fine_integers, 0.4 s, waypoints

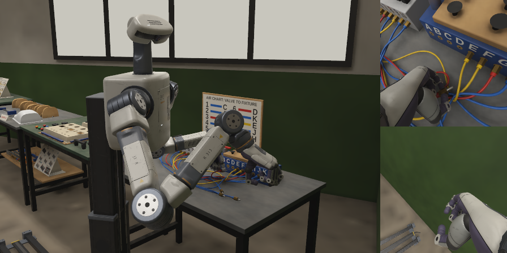R 499 -256 317, 0 0 -100, 100 0 0, 16, tips 17 25 106, 17 69 108, 6 44 74, -10 41 66, -22 40 60. L 300 547 52, 39 -31 -87, 38 -80 46, 1, tips 19 -36 105, 19 -59 107, 6 -45 63, -10 -43 56, -22 -41 51. Base. Camera 479 -1259 728, -19 96 -22, 98 20 0
49940,-25627,31698,22228,22168,-39,1589,1684,2535,10643,1735,6873,10805,593,4375,7441,-983,4058,6603,-2175,3953,5957,29958,54685,5200,26096,6676,4332,115,1853,-3561,10535,1888,-5863,10748,616,-4488,6267,-1048,-4256,5603,-2182,-4138,5069,0,0,0

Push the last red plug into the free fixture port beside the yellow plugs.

49967,-25649,31686,22231,22170,-42,1609,1693,2458,10641,1656,6873,10800,593,4376,7452,-986,4065,6551,-2159,3953,5960,30705,60829,4525,23589,12944,4444,0,2150,-5960,8934,2373,-3350,8839,616,-4490,6258,-1070,-4278,5576,-2138,-4138,5063,3,0,-4
